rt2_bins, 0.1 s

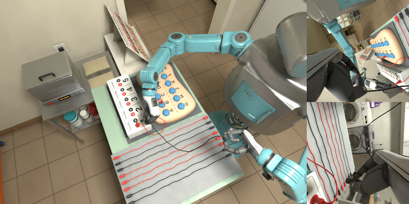R 633 -214 1053, 60 5 -80, -2 100 5, 0, tips 15 37 124, 16 58 125, 7 45 63. L 450 63 1178, 67 -63 -39, 70 72 3, 1, tips 18 -35 106, 19 -57 107, 7 -45 63. Base. Camera 757 87 1896, -22 -39 -89, -83 56 -3

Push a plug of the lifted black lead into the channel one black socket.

0 134 113 123 129 127 127 255 128 128 128 128 128 128 128 128 128 127 124 118 128 127 125 255 128 128 128 128 128 128 128 128 128 128 128 128
